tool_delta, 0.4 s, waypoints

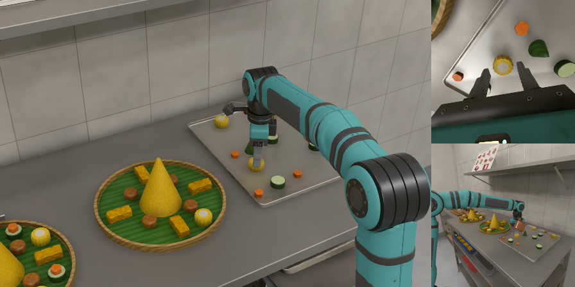R 127 977 1300, 0 100 0, 6 0 100, 54. Base. Camera 1023, 1 58 81, 100 -2 0

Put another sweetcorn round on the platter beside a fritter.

R500500523500500500496 B500500500
